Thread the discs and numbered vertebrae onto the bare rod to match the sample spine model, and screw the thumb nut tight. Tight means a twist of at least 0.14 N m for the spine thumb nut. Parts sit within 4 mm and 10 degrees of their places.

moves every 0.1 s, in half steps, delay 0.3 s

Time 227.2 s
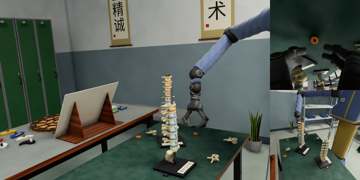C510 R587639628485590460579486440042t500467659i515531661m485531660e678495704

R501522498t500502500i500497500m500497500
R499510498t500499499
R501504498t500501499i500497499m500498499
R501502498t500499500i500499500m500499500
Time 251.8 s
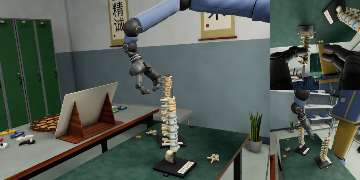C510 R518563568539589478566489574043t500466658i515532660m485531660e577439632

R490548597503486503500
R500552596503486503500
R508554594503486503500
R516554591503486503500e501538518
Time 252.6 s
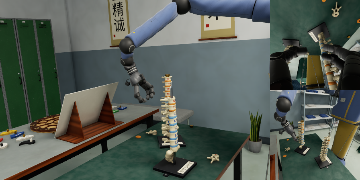C510 R516585608540591487550490586043t500466658i515532660m485531660e578447636

R545552585504486501500e519546540
R549550583502486499500
R552548580502486499500e522540539
R554548582504486501500e526546542
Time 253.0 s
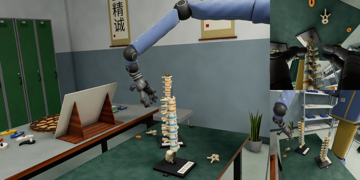C510 R523597628540591492541489591043t500466658i515532660m485531660e582454645

R557550583504486501500e527544542
R556548581502488499500
R558548579502488499500e531548541
R560548578502488499500e534546542
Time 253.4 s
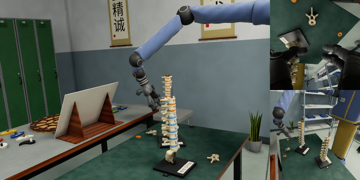C510 R534608645541591498532488594043t500466658i515532660m485531660e588461655

R561550577502488499500e533542538
R559548576502488499500e526534532
R558552574502490499500e534554536
R558554572502492501500e536554537
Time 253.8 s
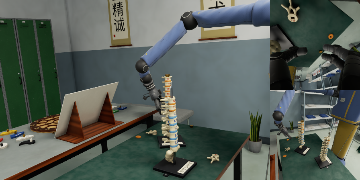C510 R546619663542591501523488596043t500466658i515532660m485531660e596468664

R550554560502494501500e525550526
R537546545e512542513
R525538528e509550510
R515526514e511548509
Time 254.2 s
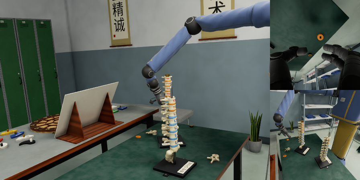C510 R557630678542591504518487598043t500466658i515532660m485531660e603477671

R507520504e505542503
R504510501
R501502498
hold
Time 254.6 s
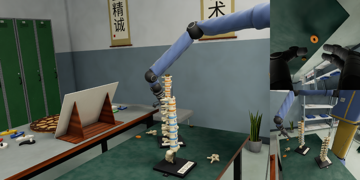C510 R561638682542591505517487598043t500466658i515532660m485531660e606484673

hold
hold
hold
hold
R499494498
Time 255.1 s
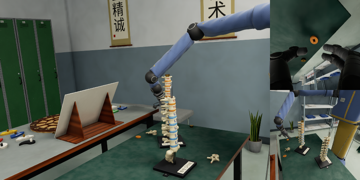C510 R561638682541591505517487598043t500466658i515532660m485531660e607485674

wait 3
R501504498t500505500i500496500m500496500
R501514498t500506500i500495500
R503532497500498500500m500496500
R501540498t500503500i500495500m500496500
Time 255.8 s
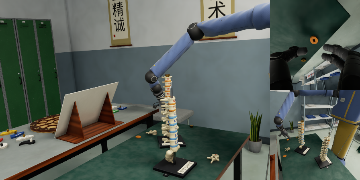C510 R560638682541591505517487598043t500467658i515532660m485531660e606485673

R501534498t500502500m500496500
R499520496t500499500i500500501m500501500
R499508498t500500499i500499500m500499500
R501504498t500502500i500499500
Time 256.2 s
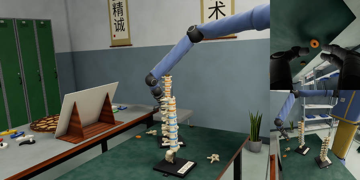C510 R561645682542591505516487598031t500472658i515526660m485526660e604491671

R503502497t500501500
R501500498t500503499i500497499m500497499
Rt500501500i500499500m500500501
R501498498t500502500i500498500m500499500
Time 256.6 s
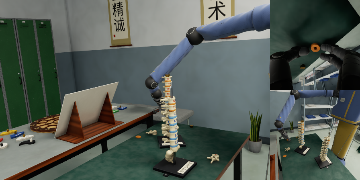C510 R560648682542591505516487598029t500473658i515525660m485525660e604492671

Rt500500501i500501501m500500501
hold
Rt500503500i500496500m500496500
Rt500505500m500495500
R502500499i500495500m500495500
Rt500499500i500500501m500495500
Rm500495500
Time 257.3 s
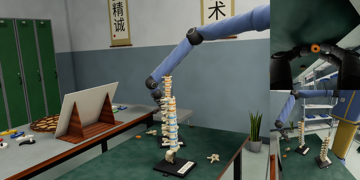C510 R560648682541591505516487598022t500477658i515521660m485521660e604492671

Rt500500499i500499500m500500499
Rt500503499i500498500m500500499
Rt500504499i500497500m500500499
hold
hold
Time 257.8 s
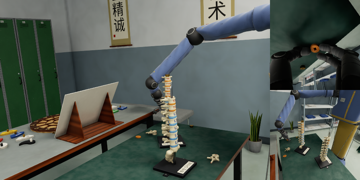C510 R560648682541591505516487598019t500477659i515521660m485517659e604492671

R501498498499500498500
R501494498
R501488498
R503480497
R503466497501504502500t500502499i500496498
R501452496503508503500
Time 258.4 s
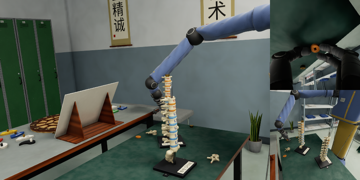C510 R560648682542591505516487598019t500478659i515522661m485517659e604492670

R500432492504512505500
R499418482504516507500
R496402472505522509500
R493392463505526511500
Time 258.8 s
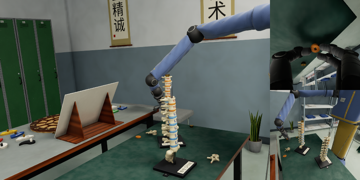C510 R560641682540591505520486597019t500478659i515522661m485517659e608485675

R492388452506530513500
R492390446507532515500e552440532
R490392440505532515500i500495498m500499500e553444530
R489390438503534516500t500503499e552452526
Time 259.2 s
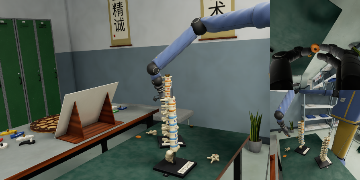C510 R559621676533594503536484592019t500478659i515522661m485517659e619471683

R491390438503536516500e556460527
R493390437501538516500e555458523
R495392435499538517500
R496392434499540517500
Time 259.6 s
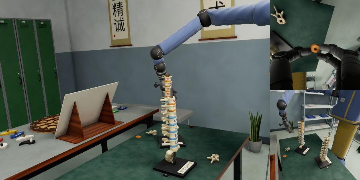C510 R556598664522598500559487580018t500478659i515521661m485516659e631459690

R497390436499540517500
R498392434496540516500
R500394431494540514500e541470510
R500396431491542513500e535468506
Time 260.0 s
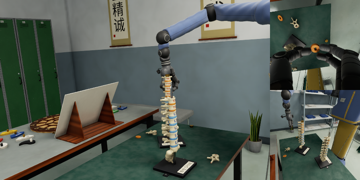C510 R555576651508600497580495560018t500478659i515521661m485516659e643451694

R499396427491542511500
R499402423490542509500
R499408415487540506500
R496416407487540504500e498476494
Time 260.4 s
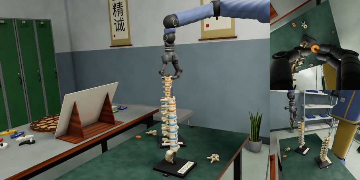C510 R555554638496600493594506534018t500478659i515521661m485516659e651444695

R494426399487540504500e486474488
R492436394486540502500e476470482
R488446386484540501500e469454474
R487458383483538499500e459458469
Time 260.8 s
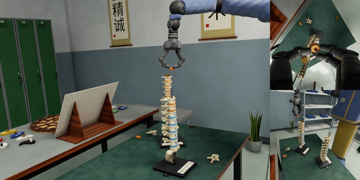C510 R554536620487599489599513504018t500478659i515521661m485516659e650438694

R486470379482536497500e449478470
R483482378482536495500e439498471
R479490377482536495500e431504467
R479500377484536495500e426510464
